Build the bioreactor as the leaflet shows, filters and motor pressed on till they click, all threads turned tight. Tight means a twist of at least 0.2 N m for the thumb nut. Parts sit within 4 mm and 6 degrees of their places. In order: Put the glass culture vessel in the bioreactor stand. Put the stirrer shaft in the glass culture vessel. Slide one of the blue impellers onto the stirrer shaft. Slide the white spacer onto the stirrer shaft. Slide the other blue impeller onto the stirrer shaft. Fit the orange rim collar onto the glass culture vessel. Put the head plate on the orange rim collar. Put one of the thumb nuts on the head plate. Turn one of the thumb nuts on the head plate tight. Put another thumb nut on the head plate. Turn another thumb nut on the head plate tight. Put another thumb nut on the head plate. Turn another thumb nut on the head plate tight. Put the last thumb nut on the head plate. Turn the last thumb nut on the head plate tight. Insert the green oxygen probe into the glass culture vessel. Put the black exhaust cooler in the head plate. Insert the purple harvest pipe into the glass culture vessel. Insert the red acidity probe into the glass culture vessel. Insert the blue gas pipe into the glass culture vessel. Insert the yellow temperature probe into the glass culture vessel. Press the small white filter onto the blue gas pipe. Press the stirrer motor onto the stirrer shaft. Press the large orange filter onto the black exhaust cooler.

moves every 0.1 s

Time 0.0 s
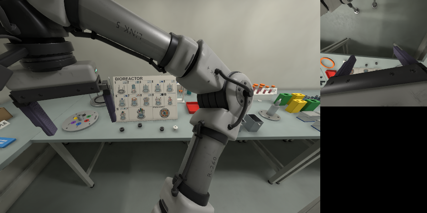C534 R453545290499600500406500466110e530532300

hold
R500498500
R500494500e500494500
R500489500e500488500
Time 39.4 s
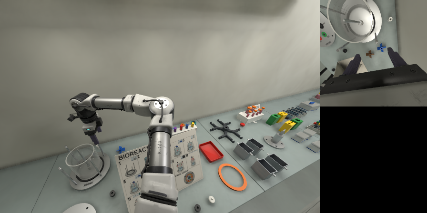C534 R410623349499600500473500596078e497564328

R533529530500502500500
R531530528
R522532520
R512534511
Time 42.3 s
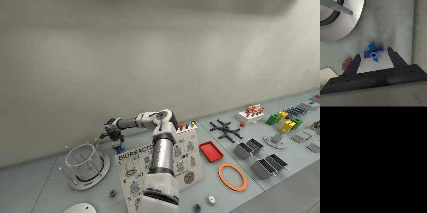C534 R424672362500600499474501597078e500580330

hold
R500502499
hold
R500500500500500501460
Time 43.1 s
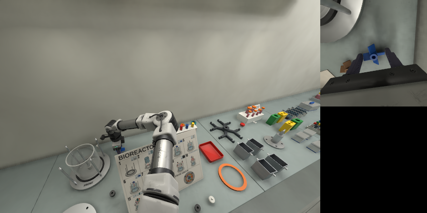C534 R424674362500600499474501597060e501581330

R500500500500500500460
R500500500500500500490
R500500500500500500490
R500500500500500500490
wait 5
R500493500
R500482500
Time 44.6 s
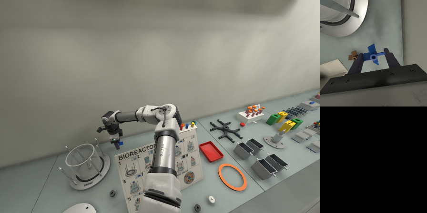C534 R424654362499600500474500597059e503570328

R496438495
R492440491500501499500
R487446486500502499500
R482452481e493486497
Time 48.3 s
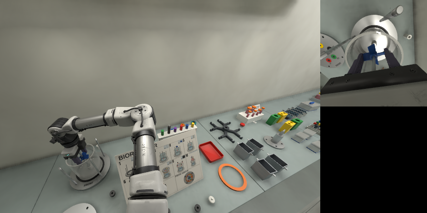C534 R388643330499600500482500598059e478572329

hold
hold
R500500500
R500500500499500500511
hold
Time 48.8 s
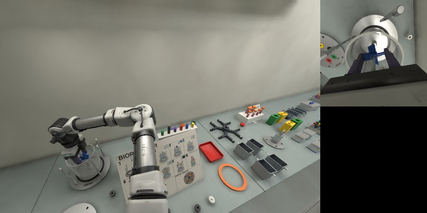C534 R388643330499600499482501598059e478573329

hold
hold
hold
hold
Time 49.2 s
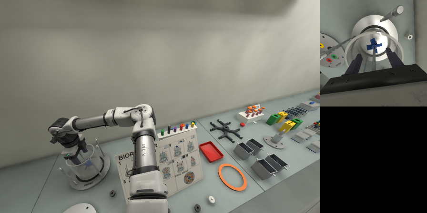C534 R388643330499600499482501598070e478573329

hold
hold
R500493500
R500483500
R500467501
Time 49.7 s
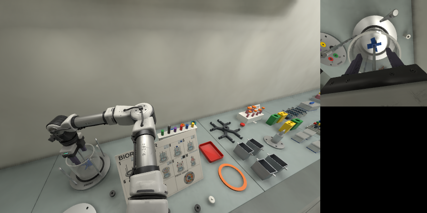C534 R388638330499600499482501598070e478571329

R500455502501502500466
R499454505500508501500
R498461509500516502500
R497474514500525503500
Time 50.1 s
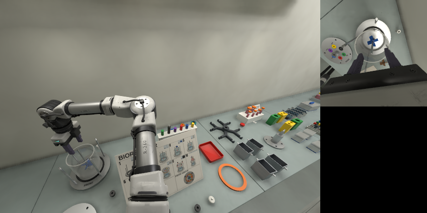C534 R388620332496600500499500600054e479562327

R496487517501531504500
R496498519501534504500
R496506519501534504500
R496510519502534504500
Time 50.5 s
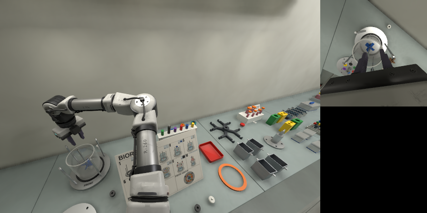C534 R386620340491600504547501588036e480560327

R496512519504534504500
R497514519504534504500
R497514520504534504500
R498514520504534503500
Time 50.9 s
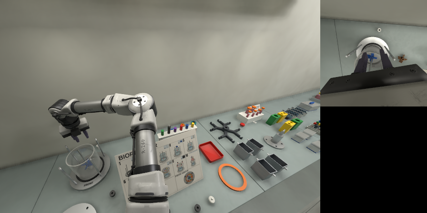C534 R385625349490598514584501554036e479559326

R498515520505534502500
R499515520505534501500
R499514519505535501500
R499514519505535500500
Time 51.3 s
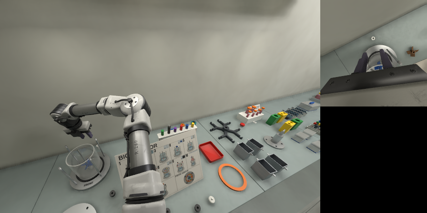C534 R384632357498597524600500505036e473559326

R499515519505534500500
R499518517505531499500
R500522515505528499500
R500530510503519499500
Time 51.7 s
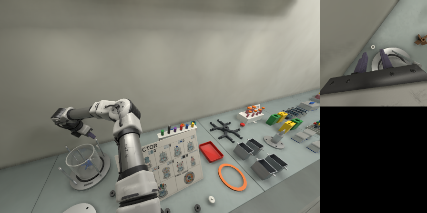C534 R384640364511595528592500462036e462564324

R501535505502509500500
R500529501501503500500
R500518500
R500509499
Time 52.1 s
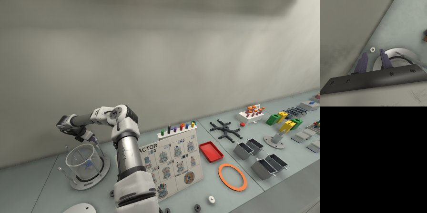C534 R384651365513595528590500457036e459570325

R500504500
R500502500
hold
hold
hold
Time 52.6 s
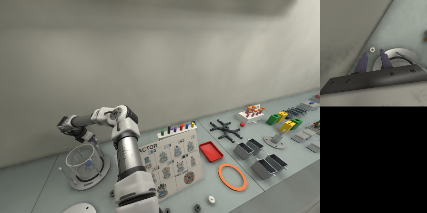C534 R384652365513595528591500458036e459571325

R499505502
R498511504499501500500
R497517504
R497520504
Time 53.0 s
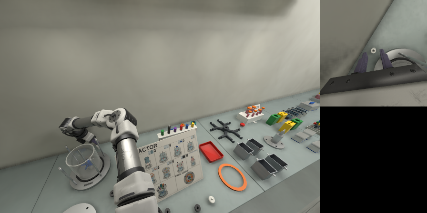C534 R383657367513595527590500457036e457574325

R498519503
R500518501
R500517500
R500517500
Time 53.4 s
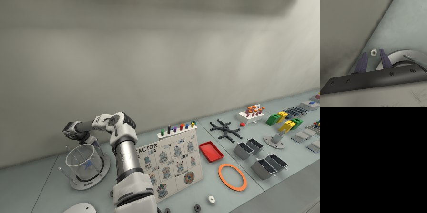C534 R383665367513595527590500457036e456579324

R500515500
R500512500
hold
R500502500
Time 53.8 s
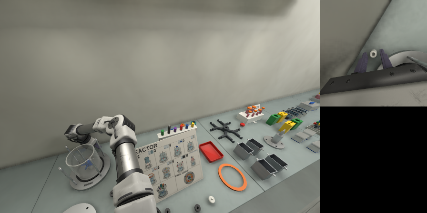C534 R383669367513595527590500457036e455582324

hold
R500500500500500500464
hold
hold
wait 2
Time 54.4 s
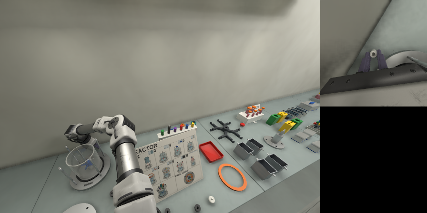C534 R383669367513595527590500457017e455582324

hold
hold
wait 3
R500493500
R500483500
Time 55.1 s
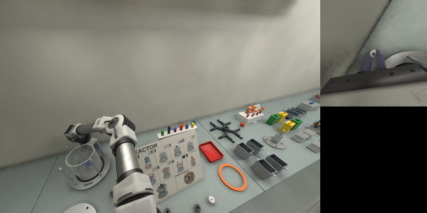C534 R383668367513595527590500457016e455582324

R500468501
R500455501
R500446500
R501443497
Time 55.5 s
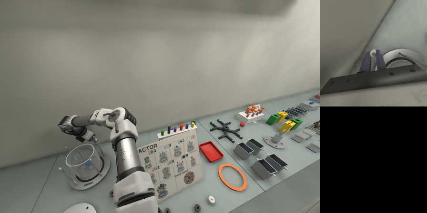C534 R383651367513595528590500457016e458572324

R501443488
R502444478500499500500
R503445471500498500500
R504446468499497500500e516478497
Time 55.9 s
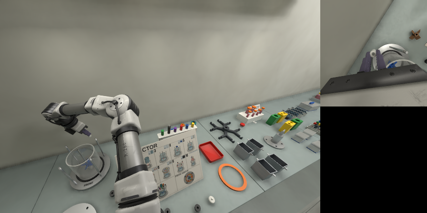C534 R384626359512595528591501459016e463556322

R503446466499497500500e515489500
R504448467500498500500e511486498
R504454466500498499500e508482495
R504465463500498499500e505492498
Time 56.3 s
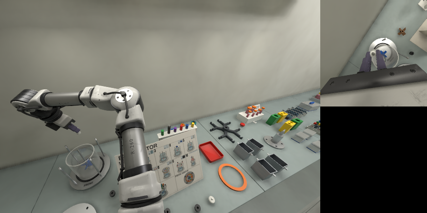C534 R385604344511595529593501462016e468550321

R504487460500497500500e505500501
R504508460500497500500e504503502
R504524469499498500500
R502531481499499500500
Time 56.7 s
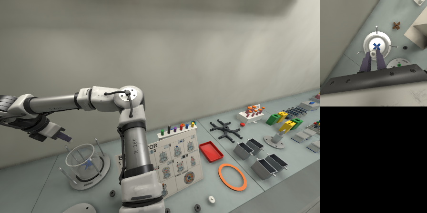C534 R387605328510595529594501466016e470550322

R501527492
R500518498
R500510500
R500505500
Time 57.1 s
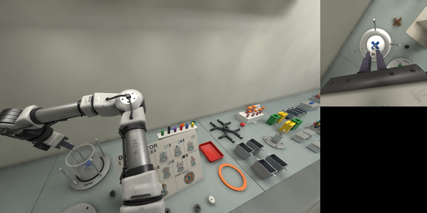C534 R387613326510595529594500466016e470554323

hold
hold
hold
R502503504500500499500
R504507508
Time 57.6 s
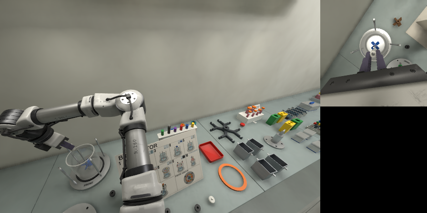C534 R387614327510595529594500466016e470554323

R504509508501500499500
R502510505
R500511502
R500513501
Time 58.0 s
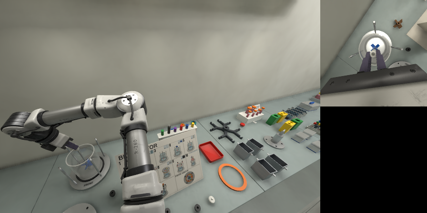C534 R388619329511595530594499466016e470556324

R500519500
R500526500
R500531500
R500533500
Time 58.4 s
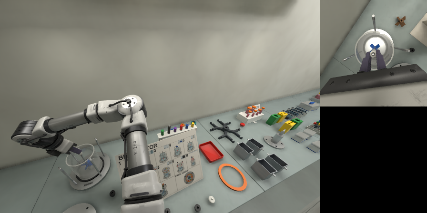C534 R388629329511595530594499466016e470561326

R500532500
R500529500
R500521500
R500513500
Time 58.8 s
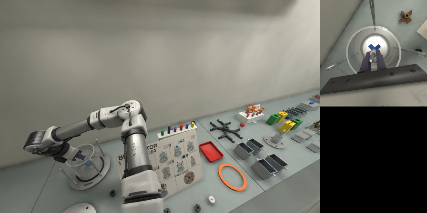C534 R388641330511595530594499466016e468567327

R500506499
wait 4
R500500500500500500516
hold
hold
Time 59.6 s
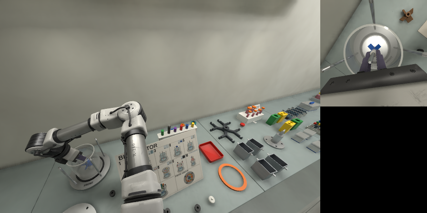C534 R388643329511595530594499466016e468568327

hold
hold
hold
hold
hold
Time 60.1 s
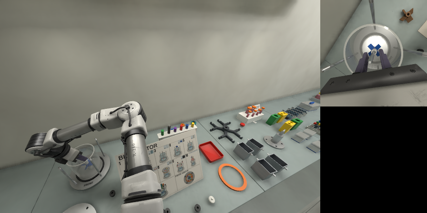C534 R388643329511595530594499466032e468568327

R500493500
R500483500
R500467501
R501455501500500499540
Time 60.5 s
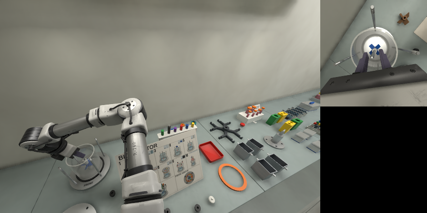C534 R388633330511595530594500466032e469564326

R508452505499503500540
R517457511499508500540
R532473519498515501540
R543490525497521501534
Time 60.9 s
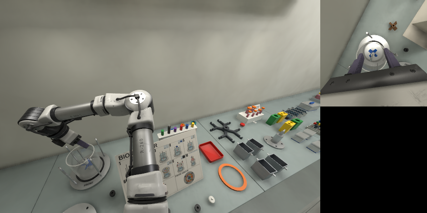C534 R399618335515596526588499452066e477555325

R551502529497524502500
R554507531497526502500e546506503
R555509532497527502500e547509501
R555510532498526503500
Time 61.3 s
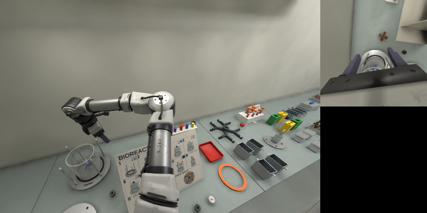C534 R422621349519597514563499422079e497557326

R555509532498526503500
R555509532498527503500
R555509532498527503500
R554509533499526503500
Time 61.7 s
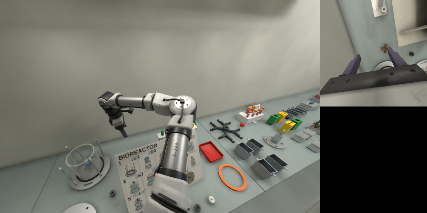C534 R446625362518598504528499404079e515560323

R554509533500526503500
R554509532500526504500
R554509532500527504500
R554509534501527503500e522511492
